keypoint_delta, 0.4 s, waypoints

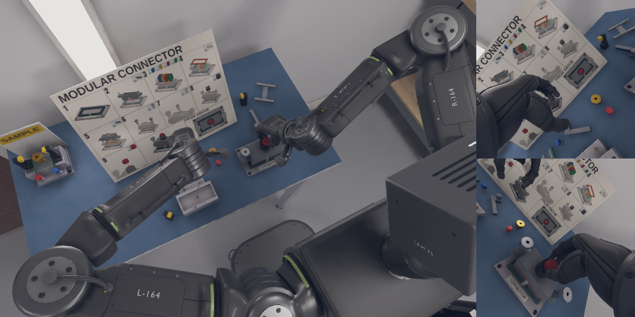R 112 750 337, 0 100 0, -65 0 76, 16, tips 13 25 105, 20 54 105, 5 54 105, -8 34 53, -17 33 48. L -96 735 300, 0 100 0, 34 0 -94, 45, tips 13 -11 104, 20 -68 105, 5 -68 105, -8 -34 55, -18 -33 50. Base. Camera 1711, 4 94 35, 100 -4 0

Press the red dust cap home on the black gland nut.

R500495501491500511510499489t502518494i499490497m500491497r500500498l500500497 L500500500502500496499500505t500500500i500500500m500501500r500500500l500500499 B500500500
